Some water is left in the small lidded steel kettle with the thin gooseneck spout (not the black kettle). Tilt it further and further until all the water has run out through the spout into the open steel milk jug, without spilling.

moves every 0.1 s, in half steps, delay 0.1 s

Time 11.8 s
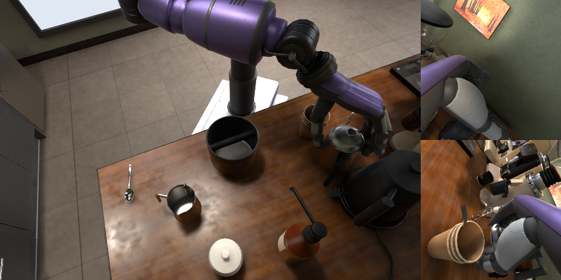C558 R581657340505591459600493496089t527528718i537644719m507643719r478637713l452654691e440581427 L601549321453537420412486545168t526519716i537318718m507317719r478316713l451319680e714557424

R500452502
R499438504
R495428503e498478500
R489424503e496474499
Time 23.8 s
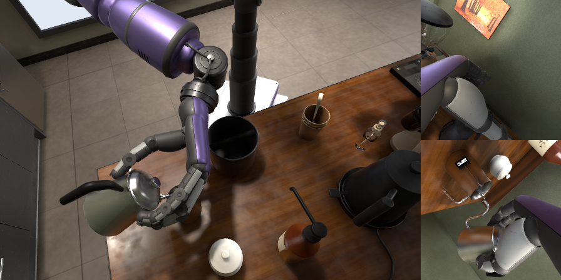C558 R446620292418500443553539424089t527528718i537644719m508643720r478637713l452651691e401569433 L601549321453537420412487545168t526519716i537318718m507317719r478316713l451319680e714557424

R503494505498500501500e503544497
Re505540497
R503500505499500504500
hold
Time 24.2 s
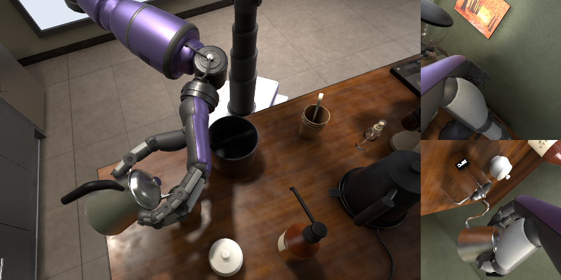C558 R446620292418500443553539424089t527528718i537644719m508643720r478637713l452651691e400573433 L601549321453537420412487545168t526519716i537318718m507317719r478316713l451319680e714557424

R503496505499500504500
R503496505
hold
R501494502498500501500
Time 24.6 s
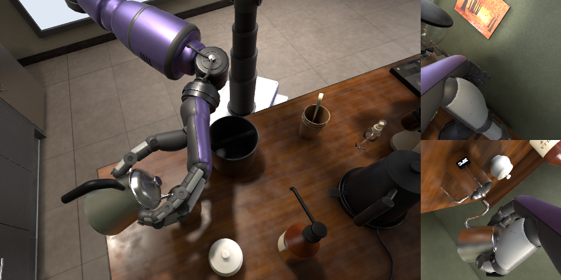C558 R446619292418499443552539424089t527528718i537644719m508643720r478637713l452651691e401573433 L601549321453537420412487545168t526519716i537318718m507317719r478316713l451319680e714557424

R503494505
R503494505499500504500
R503496503499500504500e509528496
R503496503e507536498
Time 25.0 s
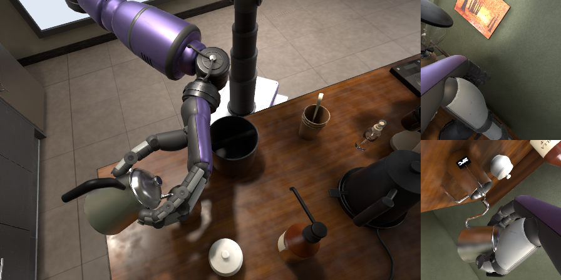C558 R446619292418497443552540424089t527528718i537644719m508643720r478637713l452651691e401573433 L601549321453537420412487545168t526519716i537318718m507317719r478316713l451319680e714557424

Re507538498
R501492504497500503500e507534498
hold
R503496503497500503500
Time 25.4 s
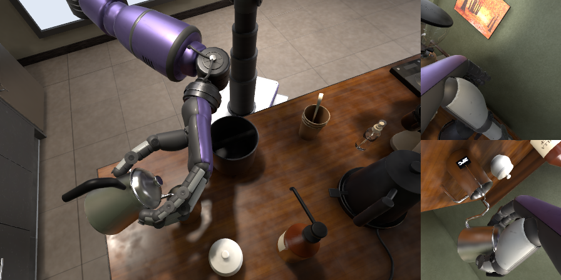C558 R447619292418497443551540424089t527528718i537644719m508643720r478637713l452651691e401578433 L601549321453537420412486545168t526519716i537318718m507317719r478316713l451319680e714557424

hold
R503494505499500504500
R503494505
hold
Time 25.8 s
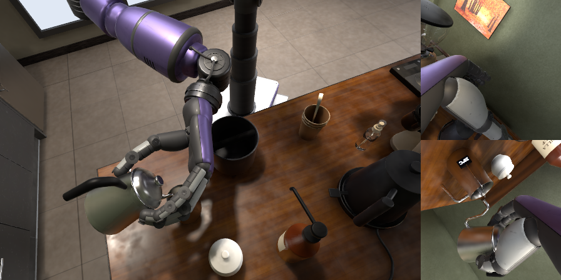C558 R447619292418495443551540424089t527528718i537644719m508643720r478637713l452651691e401579433 L601549321453537420412487545168t526519716i537318718m507317719r478316713l451319680e714557424

R503496503498500501500e509524498
Re509534498
R503496505499500504500e508538500
Rt500527495m500488497l500499500e508534500
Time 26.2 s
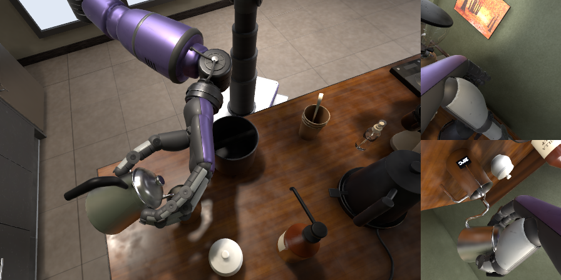C558 R448619292418494443550540423089t527528718i537644719m508643720r478637713l452651691e401581433 L601549321453537420412487545168t526519716i537318718m507317719r478316713l451319680e714557424

R501494504497500503500
R503496505
hold
hold
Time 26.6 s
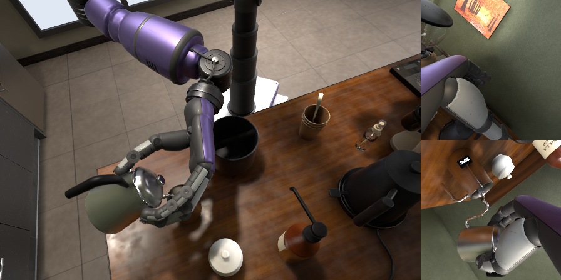C558 R448619293418493443550540423089t528528718i537644719m508643720r478637713l452650691e401584434 L601549321453537420412487545168t526519716i537318718m507317719r478316713l451319680e714557424

hold
hold
hold
hold
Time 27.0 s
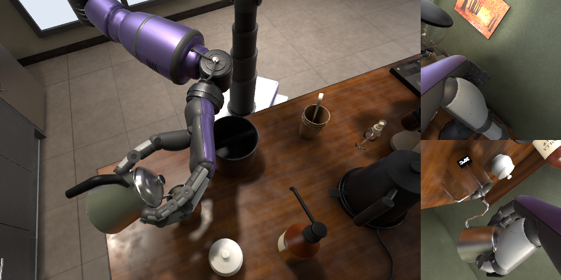C558 R448618293418493443550540423089t528528718i537644719m508643720r478637713l452650691e401584433 L601549321453537420412487545168t526519716i537318718m507317719r478316713l451319680e714557424

hold
R501496502500500502500
hold
hold
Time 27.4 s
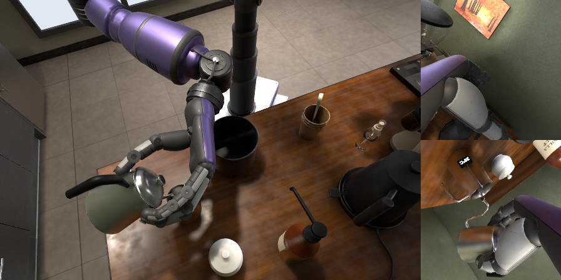C558 R448619292418493443550541423089t528528718i537644719m508643720r478637713l452650691e401584433 L601549321453537420412487545168t526519716i537318718m507317719r478316713l451319680e714557424

R501494504498500501500
hold
R503496505500500502500
hold
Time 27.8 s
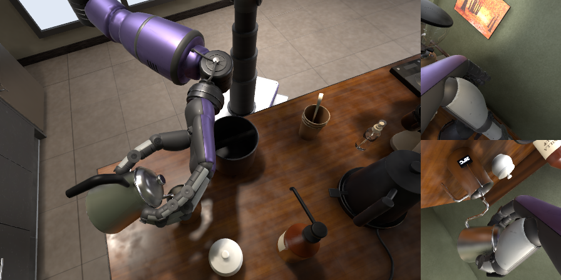C558 R448618293418492443550540423089t528528718i537644719m508643720r478637713l452650691e401584433 L601549321453537420412487545168t526519716i537318718m507317719r478316713l451319680e714557424

hold
R501494502498500501500e509520498
Re508532500
R501496504500500502500e508536500
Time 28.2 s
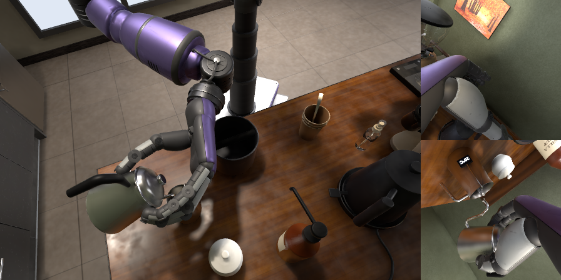C558 R448618293418491443549540423089t528528718i537644719m508643720r478637713l452650691e402585433 L601549321453537420412486545168t526519716i537318718m507317719r478316713l451319680e714557424

Re508532500
hold
R501494502497500503500t498527496l499499500
R503496503
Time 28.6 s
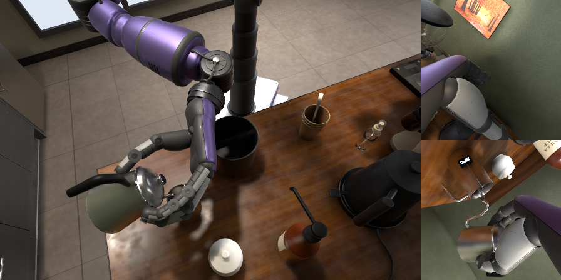C558 R448618293418491443549541423089t528528718i537644719m508643720r478637713l452650691e401589434 L601549321453537420412486545168t526519716i537318718m507317719r478316713l451319680e714557424

hold
hold
R501494504500500502500
hold
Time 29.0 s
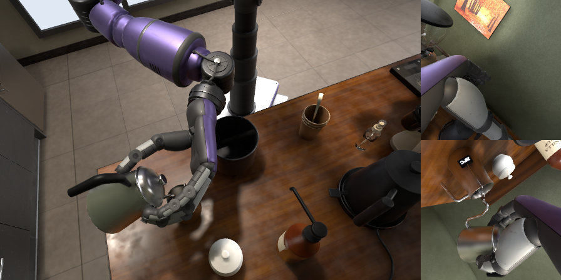C558 R448618293418490443549541423089t527528718i537644719m508643720r478637713l452649691e402589434 L601549321453537420412487545168t526519716i537318718m507317719r478316713l451319680e714557424

hold
hold
R501496502498500501500
hold
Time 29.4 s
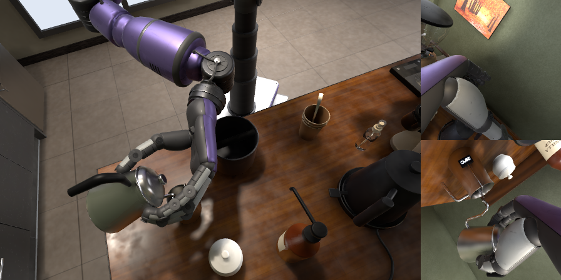C558 R448618293418490443549541423089t527528718i537644719m508643720r478637713l452649691e402589434 L601549321453537420412487545168t526519716i537318718m507317719r478316713l451319680e714557424

R503496505500500502500
Re508520500
R503494503500500502500e508528502
Re510530501
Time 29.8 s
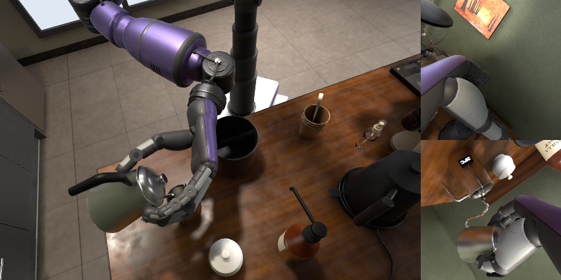C558 R449618293418490443548541423089t527528718i537644719m508643720r478637713l452649691e402590434 L601549321453537420412487545168t526519716i537318718m507317719r478316713l451319680e714557424

R501494502497500503500e510534502
Re508526502
hold
hold
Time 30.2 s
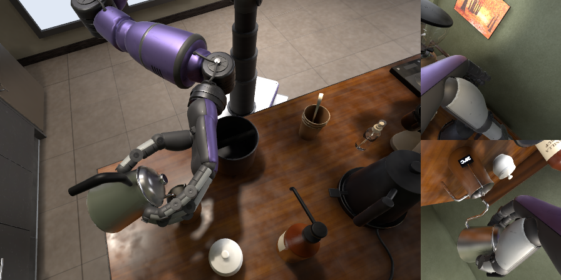C558 R449618293418489443548541423089t527528718i537644719m508643720r478637713l452649691e402595434 L601549321453537420412486545168t526519716i537318718m507317719r478316713l451319680e714557424

hold
R503496505500500502500
hold
hold
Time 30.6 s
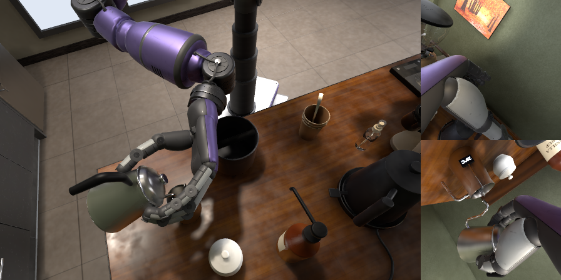C558 R449618293419488443548541423089t527528718i537644719m508643720r478637713l452649691e402595434 L601549321453537420412487545168t526519716i537318718m507317719r478316713l451319680e714557424

R501494502498500501500
hold
R501496502500500502500
hold
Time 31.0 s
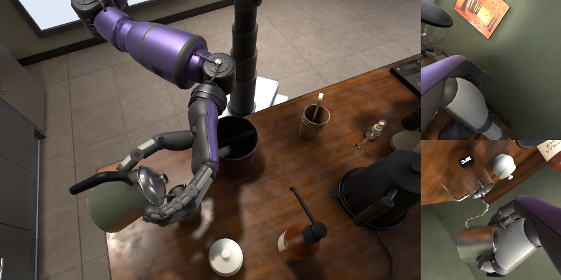C558 R449618293419487443548541422089t527528718i537644719m508643720r478637713l452649691e402595434 L601549321453537420412487545168t526519716i537318718m507317719r478316713l451319680e714557424

R501494504500500502500
R501494504
hold
R503494503498500501500
